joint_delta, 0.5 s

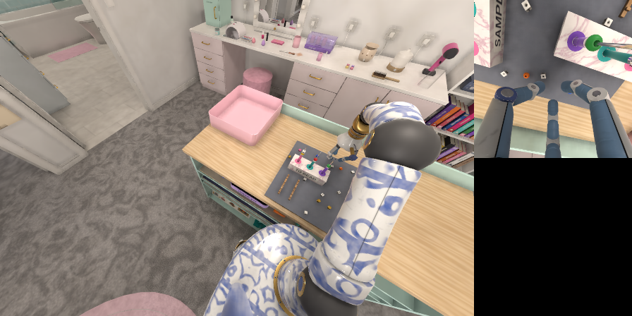R joints -12 42 -13 80 10 60 -80, 604 35 108, 0 -1 -100, 22 98 -1, 29, tips 0 -23 147, 20 11 147, -19 11 147. Torso joints 503. Base. Camera -1 190 715, 47 31 -83, 55 -83 0

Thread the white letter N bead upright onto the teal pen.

R537555519485497455442499t500501500i500500500m500500500 B500500500
